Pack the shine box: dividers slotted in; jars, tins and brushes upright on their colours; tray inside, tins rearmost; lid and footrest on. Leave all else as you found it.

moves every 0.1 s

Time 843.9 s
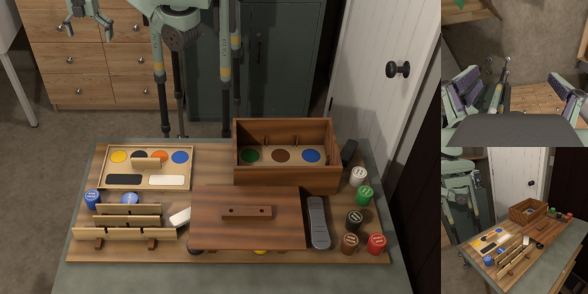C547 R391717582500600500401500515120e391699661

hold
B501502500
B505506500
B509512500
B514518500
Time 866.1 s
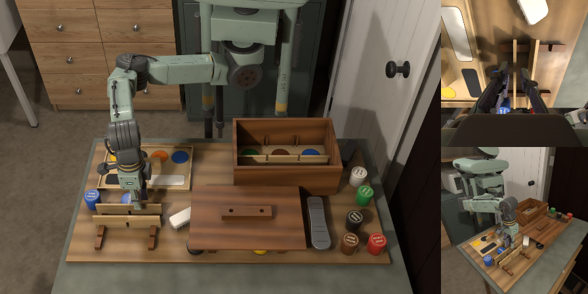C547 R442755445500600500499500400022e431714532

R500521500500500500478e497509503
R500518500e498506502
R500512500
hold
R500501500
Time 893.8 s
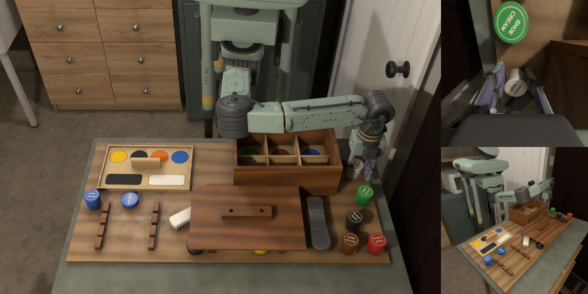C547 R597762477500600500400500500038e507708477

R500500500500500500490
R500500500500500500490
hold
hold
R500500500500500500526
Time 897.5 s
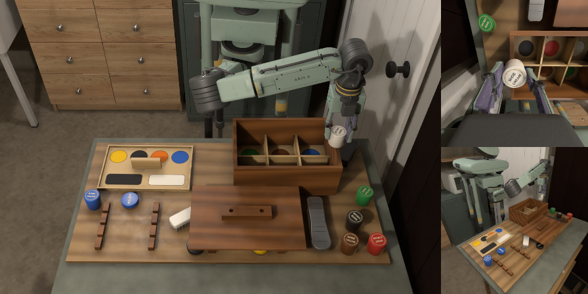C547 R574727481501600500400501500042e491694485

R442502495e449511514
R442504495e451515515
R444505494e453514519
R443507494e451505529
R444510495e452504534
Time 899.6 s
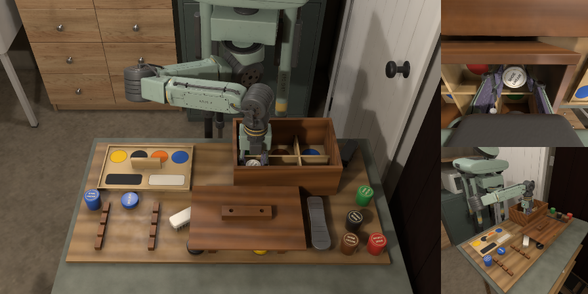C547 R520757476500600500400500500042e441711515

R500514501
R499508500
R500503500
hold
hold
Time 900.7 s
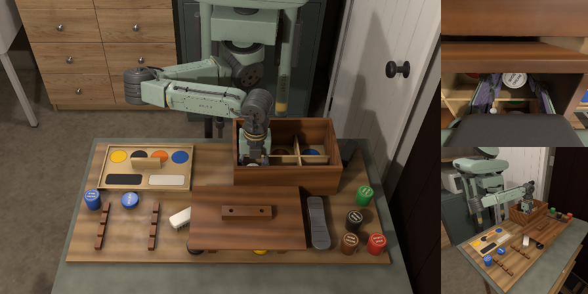C547 R520760476500600500400500500049e440714515

R500491500
R500481500e502488502
R500466500e505481502
R500455500e507478502
R501453500e508478501
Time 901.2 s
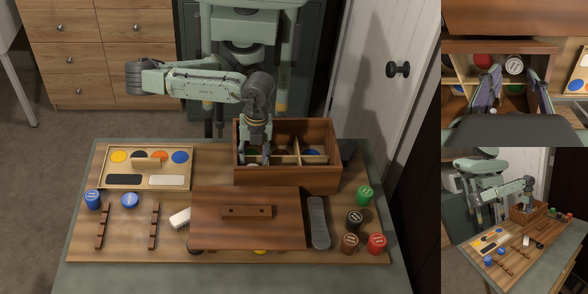C547 R520744476500600500400500500049e442707516

R504459498e510479498
R516472490e518481487
R530483482501500500515e527483476
R541492476e535485469
R546498473
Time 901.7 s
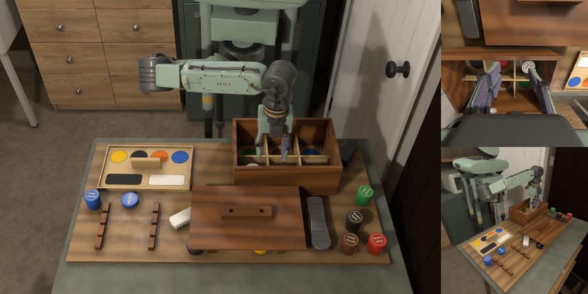C547 R534733468500600501400500500057e454697507

R547502472499500500500
R548503471
R549504471e545495472
R548505472e545497476
R547507472e547501477
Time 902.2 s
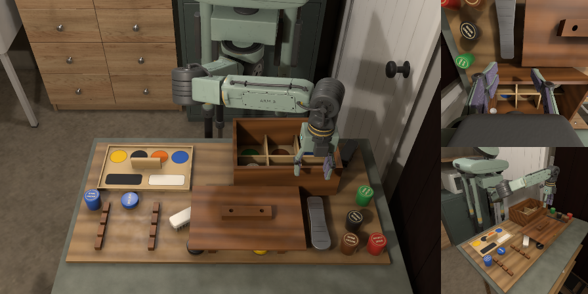C547 R559734452500600501400500500064e477694491

R548510471e548505478
R546513472e547508481
R545517473e546511484
R539522476e540513487
R531526481
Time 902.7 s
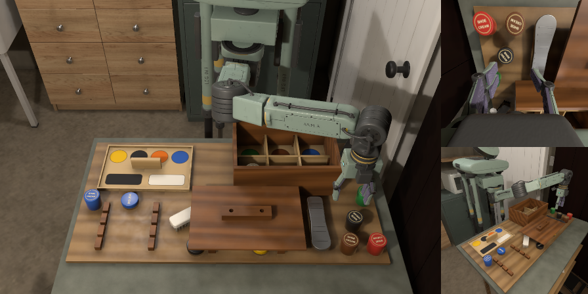C547 R582743438500600501400500500064e503698481

R520529488
R510530493
R504522497
R501511499
R500504500
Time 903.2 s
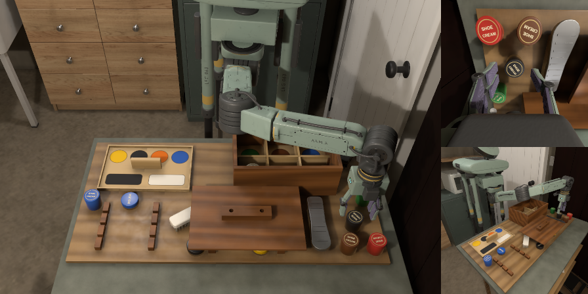C547 R587753436500600500400500500064e508705478

hold
hold
hold
R500504500
R500509500
R500515500e498504499
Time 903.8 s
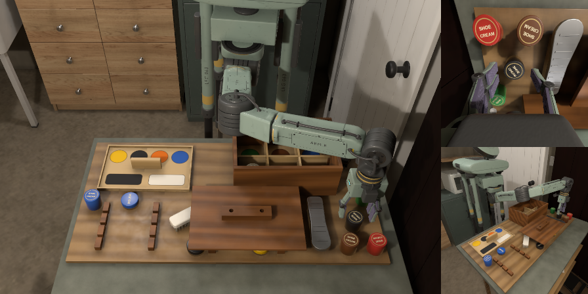C547 R586756436500600500400500500064e507706477

R500518500500500500460e497504499
R500515500500500500460
R500510500500500500460
R500505500500500500460
R500501500500500500460
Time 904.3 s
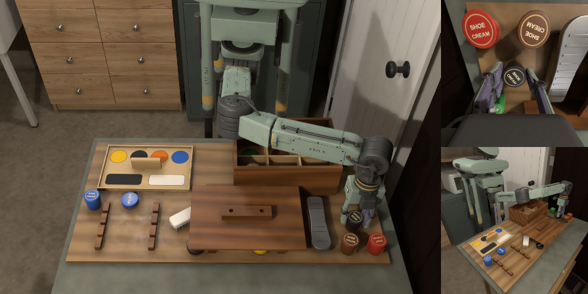C547 R587762436500600500400500500043e506708477

R500500500500500500460
R500500500500500500490
R500500500500500500490
R500500500500500500490
hold
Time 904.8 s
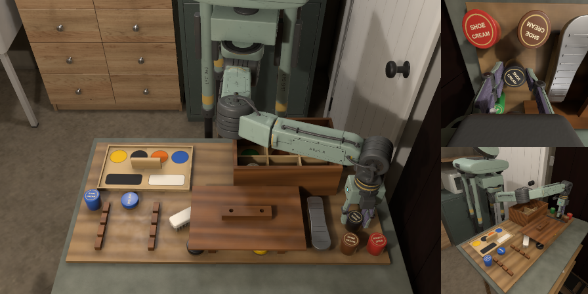C547 R587762436500600500400500500042e506708477

hold
R499493500
R499483500
R499468502
R498457505e503479507
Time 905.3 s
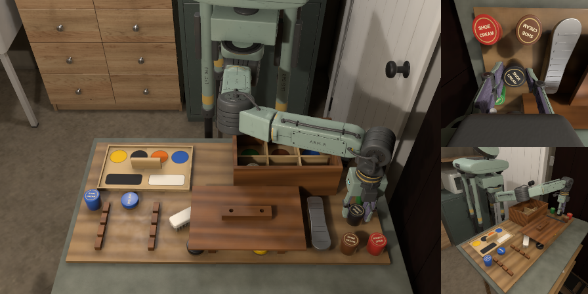C547 R586752436500600500400500500042e507706478

R495451511e499474510
R492451517e494475511
R487457524e487478511
R483465531e480481512
R480475538e473484513
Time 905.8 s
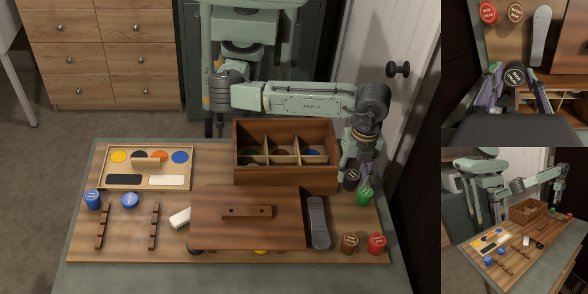C547 R580730449500600499400500500042e501693484

R477483544e468494510
R475492546e467504506
R475501546
R477513542
R481523536
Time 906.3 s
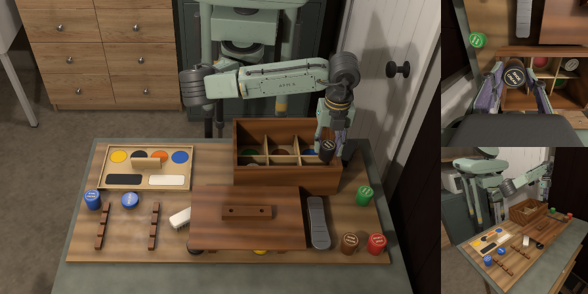C547 R567730472500600499400500500042e484693489

R488533522
R495537508
R499532502
R500520500e497507498
R500508500
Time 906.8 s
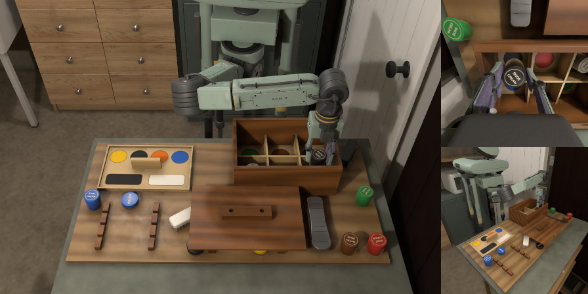C547 R565745476500600500400500500042e477700488

R500502500
hold
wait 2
R500505500
R500512500
R500520500
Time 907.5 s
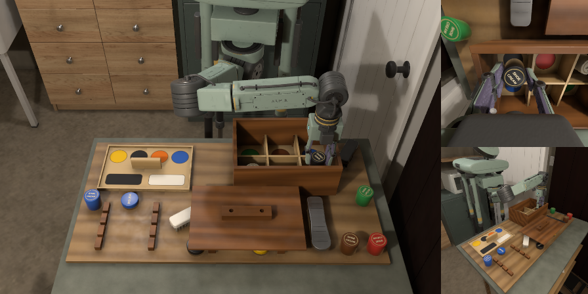C547 R565747476500600500400500500042e477701488

R500525500
R500524500
R500520500e499507498
R500514500e499504499
R500508500e499502500
